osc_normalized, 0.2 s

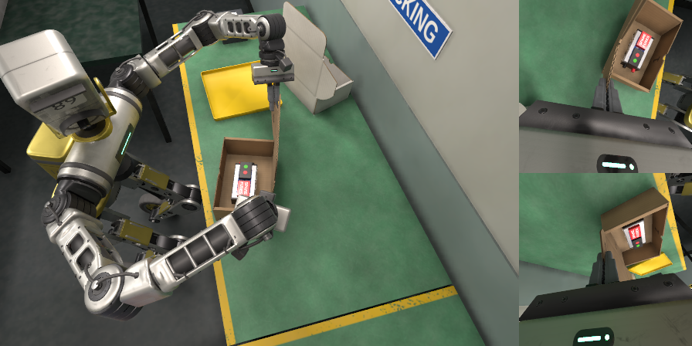R 522 -160 197, 7 46 -88, -98 18 1, 2. L 505 167 196, 12 -45 -88, -96 -28 1, 2. Base. Camera 537 -459 881, -6 50 -86, 99 12 1

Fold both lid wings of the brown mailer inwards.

[-0.111, 0.050, 0.001, -0.020, -0.007, -0.573, 1.00, -0.105, -0.058, 0.002, 0.007, 0.006, 0.568, 1.00, 0.000, 0.000, 0.000]
